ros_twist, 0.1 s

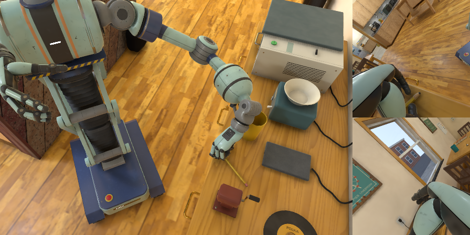R 441 -4 1372, 44 89 -15, 90 -44 0, 96, tips 15 -12 123, 21 106 124, 4 106 125, -13 107 122. L 541 433 903, 24 4 -97, -15 99 0, 10, tips 17 -29 107, 18 -64 108, 6 -44 74, -10 -40 66. Camera 862 89 1762, -53 24 -82, 40 92 1

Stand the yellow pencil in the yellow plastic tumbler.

right_twist: {linear: {x: 0.000, y: 0.000, z: 0.000}, angular: {x: 0.00, y: 0.00, z: 0.00}}
right_gripper: {position: 0.096}
right_thumb: {thumb_x: 0.000, thumb_y: 0.000, thumb_z: 0.000}
right_index: {index_x: 0.000, index_y: 0.000, index_z: 0.000}
right_middle: {middle_x: 0.000, middle_y: 0.000, middle_z: 0.000}
right_ring: {ring_x: 0.000, ring_y: 0.000, ring_z: 0.000}
left_twist: {linear: {x: 0.002, y: 0.001, z: -0.026}, angular: {x: 0.00, y: 0.00, z: 0.00}}
left_gripper: {position: 0.010}
left_thumb: {thumb_x: 0.000, thumb_y: 0.000, thumb_z: 0.000}
left_index: {index_x: 0.000, index_y: 0.000, index_z: 0.000}
left_middle: {middle_x: 0.000, middle_y: 0.000, middle_z: 0.000}
left_ring: {ring_x: 0.000, ring_y: 0.000, ring_z: 0.000}
